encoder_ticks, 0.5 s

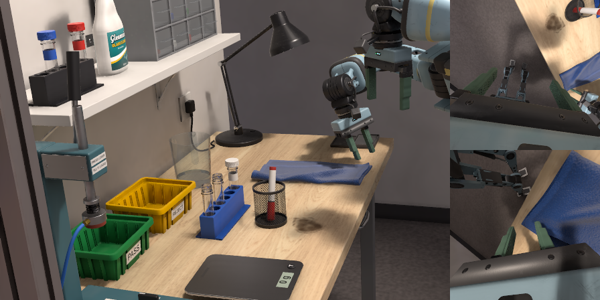R joints 92 100 -76 133 -72 86 -56, 250 -386 51, -24 26 -94, 97 -1 -25, 41. L joints 151 5 -95 78 127 -97 74, 431 -30 315, 0 0 -100, 0 -100 0, 110. Torso joints 435. Camera 1311 1152 702, -35 -88 -32, -91 40 -8
3100,3185,1183,3565,1231,3029,1415,41,3765,2110,970,2939,3490,949,2885,110,435

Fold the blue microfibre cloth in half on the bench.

3121,3159,1257,3471,1249,3095,1555,45,3765,2110,970,2940,3490,949,2885,110,435
